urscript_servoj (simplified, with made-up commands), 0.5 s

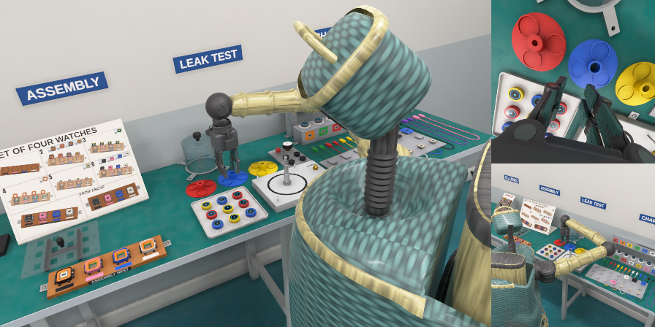R joints 100 61 94 117 99 99 -99, 642 -287 859, 0 -1 -100, -42 -91 0, 34. Torso joints 415. Base. Camera -84 485 1459, 56 -67 -49, -80 -59 -11
servoj([1.7416, 1.0668, 1.6319, 2.0347, 1.7327, 1.7245, -1.7248])
rq_move(178)
set_torso([0.415])
set_base([0.000, 0.000, 0.0000])

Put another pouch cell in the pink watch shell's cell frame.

servoj([1.7424, 1.0679, 1.6321, 2.0343, 1.7332, 1.7254, -1.7266])
set_base([0.000, 0.000, -0.0948])
